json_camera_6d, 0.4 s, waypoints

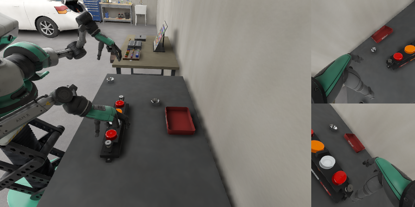R -171 101 614, 11 82 56, 93 -29 24, 96, tips 15 -12 123, 24 105 124, 6 106 125, -10 40 66, -21 39 60. L -267 -260 897, -5 81 58, -100 -3 -5, 96, tips 15 12 123, 24 -105 124, 6 -106 125, -10 -40 66, -21 -39 60. Base. Camera 596, 5 -81 -58
{"right": {"position": [-0.171, 0.101, 0.614], "rotation": [-0.357, -0.491, 0.795, 0.927, -0.289, 0.238], "gripper": 0.096, "thumb": [0.015, -0.012, 0.123], "index": [0.024, 0.105, 0.124], "middle": [0.006, 0.106, 0.125], "ring": [-0.010, 0.040, 0.066], "little": [-0.021, 0.039, 0.060]}, "left": {"position": [-0.267, -0.260, 0.897], "rotation": [0.022, 0.581, -0.814, -0.999, -0.027, -0.046], "gripper": 0.096, "thumb": [0.015, 0.012, 0.123], "index": [0.024, -0.105, 0.124], "middle": [0.006, -0.106, 0.125], "ring": [-0.010, -0.040, 0.066], "little": [-0.021, -0.039, 0.060]}, "base": [0.000, 0.000, 0.000]}

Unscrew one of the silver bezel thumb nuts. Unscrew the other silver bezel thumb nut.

{"right": {"position": [-0.193, 0.116, 0.614], "rotation": [-0.224, -0.578, 0.784, 0.974, -0.099, 0.205], "gripper": 0.096, "thumb": [0.015, -0.012, 0.123], "index": [0.023, 0.106, 0.124], "middle": [0.006, 0.106, 0.125], "ring": [-0.010, 0.040, 0.066], "little": [-0.021, 0.039, 0.060]}, "left": {"position": [-0.267, -0.259, 0.898], "rotation": [0.022, 0.581, -0.813, -0.999, -0.027, -0.047], "gripper": 0.096, "thumb": [0.015, 0.012, 0.123], "index": [0.024, -0.106, 0.124], "middle": [0.006, -0.106, 0.125], "ring": [-0.010, -0.040, 0.066], "little": [-0.021, -0.039, 0.060]}, "base": [0.000, 0.000, 0.000]}
